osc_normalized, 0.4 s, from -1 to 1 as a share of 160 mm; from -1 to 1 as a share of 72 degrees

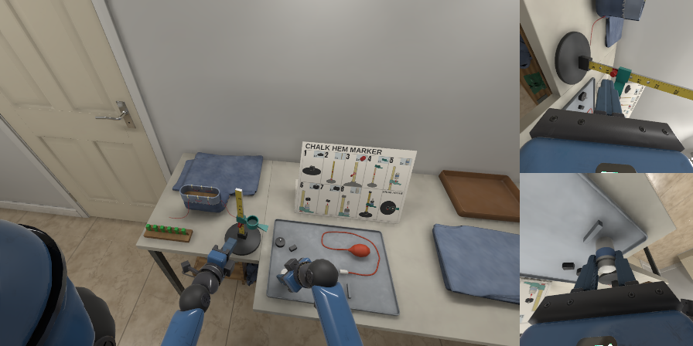R 437 41 852, 24 41 -88, -86 50 0, 33. L 453 231 928, 94 -3 -34, 34 -3 94, 0. Base. Camera 107 24 1671, 66 21 -72, 30 -95 0

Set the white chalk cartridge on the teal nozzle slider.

[0.098, 0.130, 0.474, 0.006, 0.003, 0.022, 0.36, 0.000, 0.000, 0.000, 0.000, 0.000, 0.000, 1.00, 0.000, 0.000, 0.000]
